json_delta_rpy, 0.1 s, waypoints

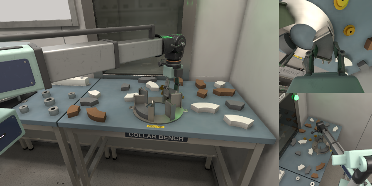R 596 598 826, 0 -1 -100, 77 64 0, 45. Base. Camera 563 -109 1174, -15 88 -45, 99 15 -4

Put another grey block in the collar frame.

{"arm": {"position": {"x": 0.0, "y": 0.0, "z": -40.0}, "rotation": {"roll": 0.1, "pitch": -0.1, "yaw": 0.0}, "grip": 0.35}}
